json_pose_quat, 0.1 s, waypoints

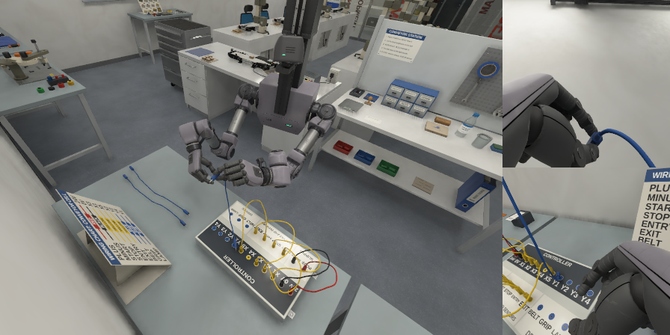R 594 -117 232, -15 69 -71, 99 8 -13, 16, tips 15 25 124, 22 68 126, 5 44 74, -11 40 66, -27 38 59. L 732 7 432, 59 -78 -22, -36 -1 -93, 1, tips 13 -34 124, 21 -56 125, 5 -45 63, -12 -43 56, -28 -41 51. Base. Camera 1150 279 936, -68 -27 -68, -42 90 6
{"right": {"position": [0.594, -0.117, 0.232], "rotation": [0.319, -0.643, -0.664, -0.211], "gripper": 0.016, "thumb": [0.015, 0.025, 0.124], "index": [0.022, 0.068, 0.126], "middle": [0.005, 0.044, 0.074], "ring": [-0.011, 0.040, 0.066], "little": [-0.027, 0.038, 0.059]}, "left": {"position": [0.732, 0.007, 0.432], "rotation": [0.110, -0.357, 0.693, -0.616], "gripper": 0.001, "thumb": [0.013, -0.034, 0.124], "index": [0.021, -0.056, 0.125], "middle": [0.005, -0.045, 0.063], "ring": [-0.012, -0.043, 0.056], "little": [-0.028, -0.041, 0.051]}, "base": [0.000, 0.000, 0.000]}

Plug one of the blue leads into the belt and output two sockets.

{"right": {"position": [0.572, -0.139, 0.232], "rotation": [0.319, -0.644, -0.662, -0.212], "middle": [0.005, 0.044, 0.075]}, "left": {"position": [0.715, 0.013, 0.480], "rotation": [0.188, -0.322, 0.633, -0.679], "thumb": [0.018, -0.045, 0.121], "index": [0.020, -0.045, 0.121], "ring": [-0.012, -0.043, 0.057], "little": [-0.028, -0.040, 0.051]}}
